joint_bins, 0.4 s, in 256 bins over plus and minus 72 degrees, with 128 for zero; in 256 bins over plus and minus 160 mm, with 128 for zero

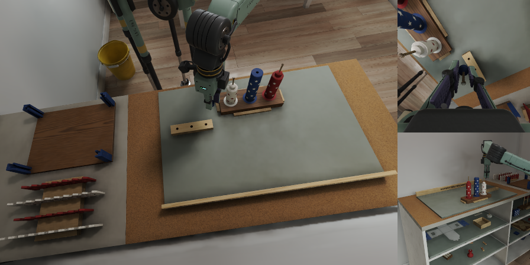R joints -47 111 78 109 66 94 81, 658 -91 167, 0 0 -100, 56 -83 0, 20. Torso joints 619. Base. Camera 935 -267 682, -37 15 -92, 54 84 -8

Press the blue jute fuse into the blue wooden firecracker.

114 133 116 120 120 140 144 25 127 128 128 128
